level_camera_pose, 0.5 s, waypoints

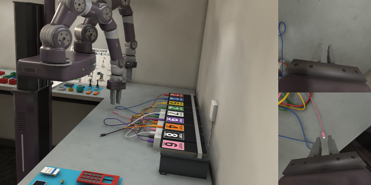R -97 453 1431, -1 100 -1, -78 -1 -63, 25. L -38 385 1739, 0 100 0, 15 0 99, 22. Base. Camera 523, 2 26 96, 100 -8 0
R476613608499600499422499437025 L491596685500600500515500599022 B500500500

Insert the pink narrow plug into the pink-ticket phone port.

R478628608500600499423499436025 L490596685
